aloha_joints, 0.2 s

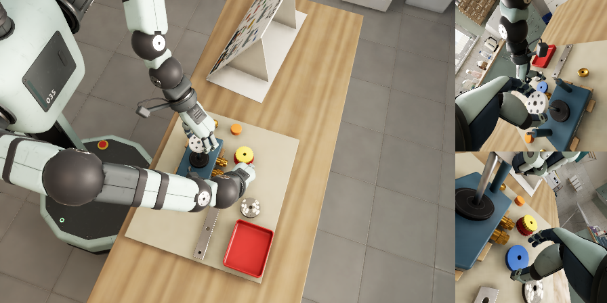R joints 113 6 25 71 -11 -30 -63, 588 -28 45, -2 0 -100, 32 95 -1, 63, tips 13 2 105, 20 77 105, 5 77 105, -9 34 56. L joints 143 5 44 118 31 6 -3, 471 7 142, 0 -1 -100, -94 35 0, 42, tips 13 -12 104, 20 -67 105, 5 -67 106, -9 -36 47. Torso joints 699. Base. Camera 624 -368 936, -9 42 -90, 95 31 5
[2.494, 0.092, 0.766, 2.063, 0.535, 0.105, -0.050, 0.53, 0.013, -0.012, 0.104, 0.020, -0.067, 0.105, 0.005, -0.067, 0.106, -0.009, -0.036, 0.047, 1.968, 0.112, 0.431, 1.246, -0.188, -0.525, -1.099, 0.78, 0.013, 0.002, 0.105, 0.020, 0.077, 0.105, 0.005, 0.077, 0.105, -0.009, 0.034, 0.056, 0.699, 0.000, 0.000, 0.000]

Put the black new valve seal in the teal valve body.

[2.486, 0.090, 0.762, 2.067, 0.533, 0.117, -0.049, 0.34, 0.013, -0.030, 0.100, 0.019, -0.058, 0.104, 0.005, -0.058, 0.104, -0.009, -0.036, 0.048, 1.930, 0.104, 0.427, 1.222, -0.194, -0.512, -1.107, 0.78, 0.013, 0.002, 0.105, 0.020, 0.077, 0.105, 0.005, 0.077, 0.105, -0.009, 0.033, 0.055, 0.699, 0.000, 0.000, 0.000]
